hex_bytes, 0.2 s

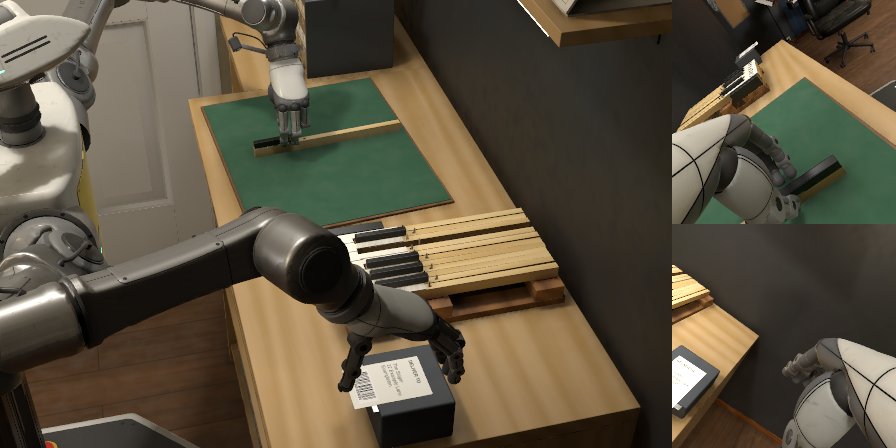R 62 865 808, 0 100 0, 97 0 23, 104, tips 9 -10 133, 25 112 135, 7 113 135, -11 113 131. L -110 1106 1663, 0 100 0, -30 0 95, 18, tips 16 -33 134, 26 -67 135, 7 -67 135, -11 -43 71. Base. Camera 1152, -1 63 78, 100 1 0

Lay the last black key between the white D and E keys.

8008008008008008000008008008008008008008008008008008008008037FE821800800800D618017F47FE7FD8167FB80080C800800800800800800800
